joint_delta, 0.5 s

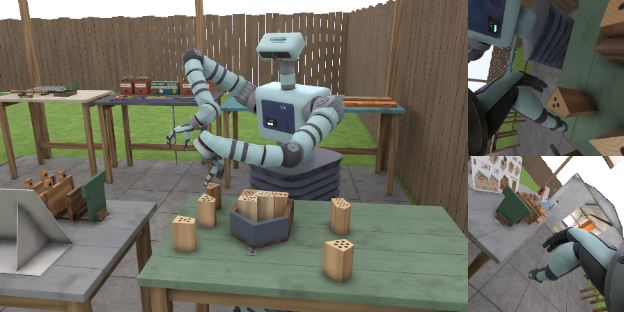R joints 131 51 -127 125 98 -98 173, 480 -217 1017, 18 -18 -97, 69 -68 25, 51, tips 13 7 105, 18 71 106, 3 71 105. L joints 70 26 -40 67 148 -132 -69, 497 40 947, 10 -32 -94, 96 29 0, 75, tips 13 5 105, 18 -83 106, 3 -83 105. Torso joints 246. Base. Camera 1375 1172 1491, -63 -72 -30, -75 66 -2

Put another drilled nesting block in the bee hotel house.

R500500500500500500500501t500500500i500500500m500501500 L494497502497492502494492t500496500i500504500m500505500 B500500500
